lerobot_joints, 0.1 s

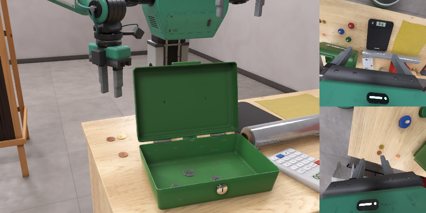R joints 111 71 -122 108 93 -77 97, 523 -435 125, 0 0 -100, 88 48 0, 42. L joints 104 5 -85 79 -78 98 -104, 571 -88 320, 0 0 -100, 0 100 0, 110. Torso joints 667. Camera 1282 -595 383, -87 34 -37, 36 93 1
{"right_j1.pos": 111.3, "right_j2.pos": 70.7, "right_j3.pos": -122.1, "right_j4.pos": 108.0, "right_j5.pos": 92.7, "right_j6.pos": -76.6, "right_j7.pos": 96.7, "right_grip.pos": 39, "left_j1.pos": 103.6, "left_j2.pos": 4.8, "left_j3.pos": -85.0, "left_j4.pos": 79.3, "left_j5.pos": -77.8, "left_j6.pos": 98.4, "left_j7.pos": -104.0, "left_grip.pos": 100, "t1.pos": 666.6}

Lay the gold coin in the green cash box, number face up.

{"right_j1.pos": 107.7, "right_j2.pos": 68.2, "right_j3.pos": -121.9, "right_j4.pos": 105.8, "right_j5.pos": 92.0, "right_j6.pos": -73.5, "right_j7.pos": 106.1, "right_grip.pos": 39, "left_j1.pos": 103.7, "left_j2.pos": 4.8, "left_j3.pos": -84.9, "left_j4.pos": 79.2, "left_j5.pos": -77.7, "left_j6.pos": 98.5, "left_j7.pos": -104.1, "left_grip.pos": 100, "t1.pos": 665.4}
